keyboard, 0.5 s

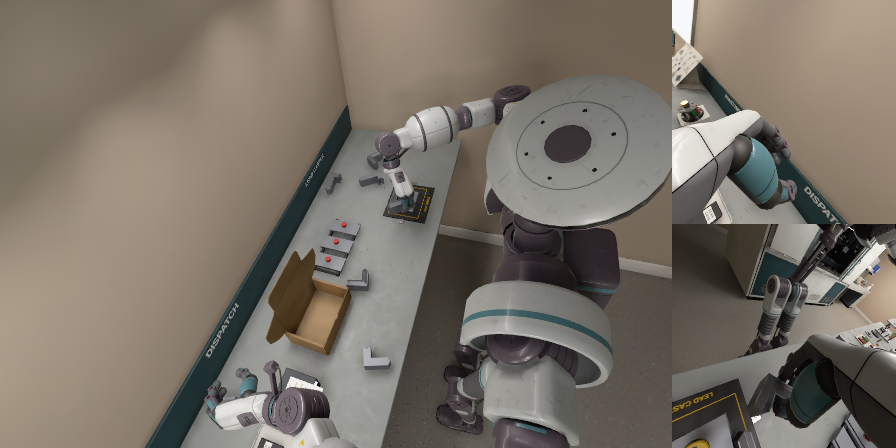R 91 1058 930, -5 99 10, 27 10 -96, 19, tips 22 38 153, 34 78 154, 9 78 155. L -402 840 224, -50 55 66, 80 0 60, 36, tips 21 -30 153, 33 -86 154, 9 -86 154. Base. Camera 1204, -13 77 62, 99 17 0

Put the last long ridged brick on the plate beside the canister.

R> d42 w57 q20 x15 L> x1
